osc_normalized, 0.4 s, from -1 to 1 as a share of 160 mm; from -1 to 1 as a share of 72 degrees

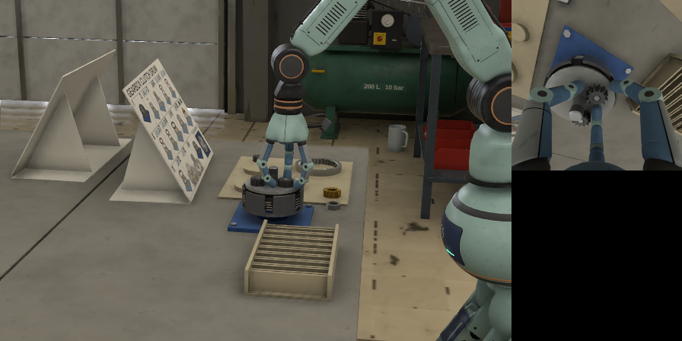R 423 8 94, 1 -1 -100, 18 98 -1, 44, tips 0 -30 146, 27 15 146, -26 15 146. Base. Camera 548 1740 644, -3 -96 -29, -100 3 1

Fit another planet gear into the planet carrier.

[0.003, -0.058, 0.251, 0.000, 0.000, 0.000, 0.50, 0.000, 0.035, -0.013, -0.043, -0.020, -0.012, 0.046, -0.025, -0.014, 0.000, 0.000, 0.000]
